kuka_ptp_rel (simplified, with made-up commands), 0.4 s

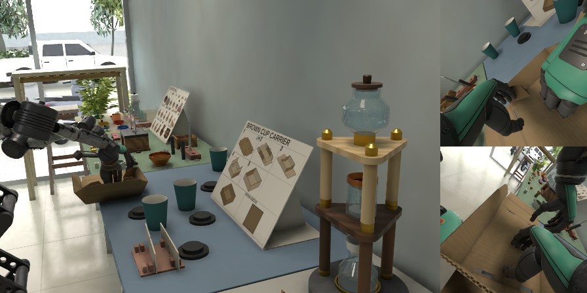R joints 80 39 -105 88 109 -37 -51, 462 -55 17, -1 0 -100, 9 100 0, 47, tips 15 15 124, 21 77 125, 4 77 125, -13 78 122, -27 80 109. L joints 25 12 -32 100 6 -76 26, 522 62 52, 0 0 -100, -99 15 0, 46, tips 15 -16 124, 21 -77 125, 4 -77 125, -12 -78 121, -28 -80 109. Torso joints 267. Base. Camera 337 -1595 557, 34 91 -25, 93 -36 -4

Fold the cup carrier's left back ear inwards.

R: GRIP(47.6)
R: SET_thumb({thumb_x 0.1, thumb_y 1.6, thumb_z 0.9})
R: SET_index({index_x 0.3, index_y 1.1, index_z 0.7})
L: PTP_REL {A1 -3.64, A2 4.12, A3 1.81, A4 7.84, A5 1.91, A6 -2.73, A7 -0.24}
L: GRIP(46.5)
